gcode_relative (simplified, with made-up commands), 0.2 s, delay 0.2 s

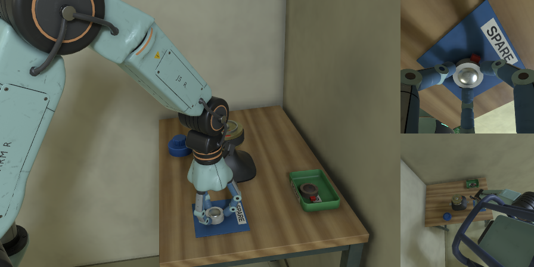R 319 274 24, 1 2 -100, 43 -90 -1, 37, tips 0 -26 146, 24 14 146, -22 13 147. Base. Camera 311 -345 584, -1 87 -50, 100 -4 -8

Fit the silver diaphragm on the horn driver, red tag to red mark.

G91 G1 X-0.1 Y1.0 Z22.8 A0.0 B0.0 C5.5 S22.1
M100 (thumb) 0.0 -1.8 0.5
M100 (index) 3.1 2.4 0.3
M100 (middle) -3.4 1.8 1.7
